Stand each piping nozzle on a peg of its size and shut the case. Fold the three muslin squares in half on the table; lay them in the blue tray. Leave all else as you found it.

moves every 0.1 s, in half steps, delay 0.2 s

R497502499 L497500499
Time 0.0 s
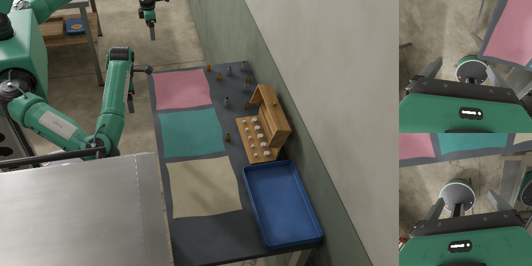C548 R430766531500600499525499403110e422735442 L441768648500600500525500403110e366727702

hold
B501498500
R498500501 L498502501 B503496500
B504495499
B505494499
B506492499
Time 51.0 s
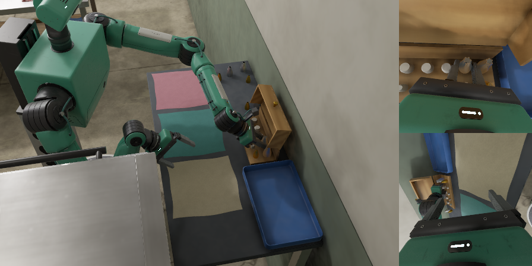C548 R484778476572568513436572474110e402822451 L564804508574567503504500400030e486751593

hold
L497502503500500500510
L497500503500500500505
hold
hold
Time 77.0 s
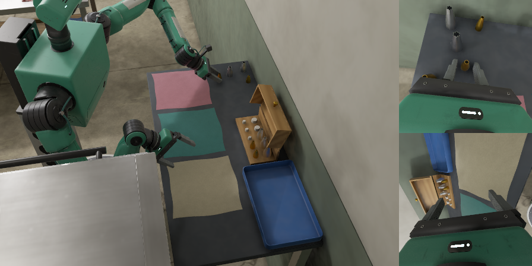C548 R485778476572569513436572474110e402822451 L523807613574567508511500401036e439744689

hold
L497500499500500500496
hold
L496500499500500500496
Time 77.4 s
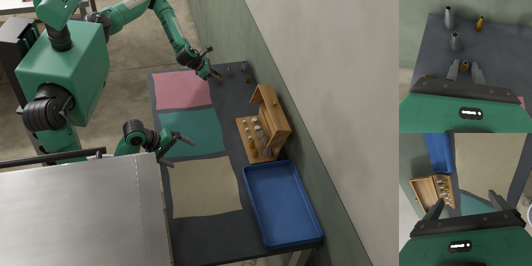C548 R485778476572569513436572474110e402822451 L523807612574567508511500401028e440744689

hold
L497500499502500499496
hold
L497500499500500500496
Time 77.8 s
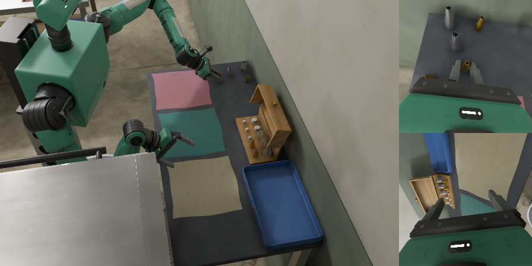C548 R485778476572569513436572474110e402822451 L523807612574567508511500401021e440744689

hold
L497500499500500500496
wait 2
L497494499
L497486499
L497472499
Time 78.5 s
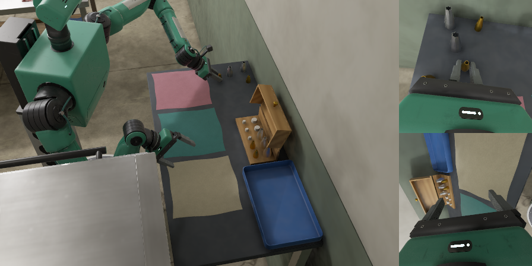C548 R485778476572569513436572474110e402822451 L523807612574567508511500401021e440744689

L498460494
L504458473
L511466448
L518480425e580508443
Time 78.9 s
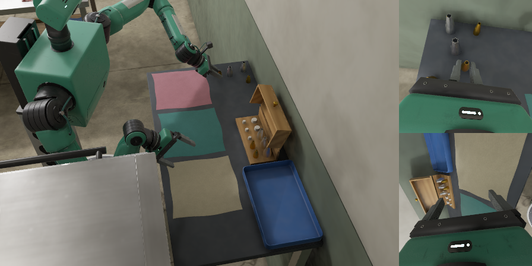C548 R484778476572569513436572474110e402822451 L523800611574567508511500401021e441742689

L522494411499502498500e589510429
L523498407
L520498405502502499500
L518500406500502500500
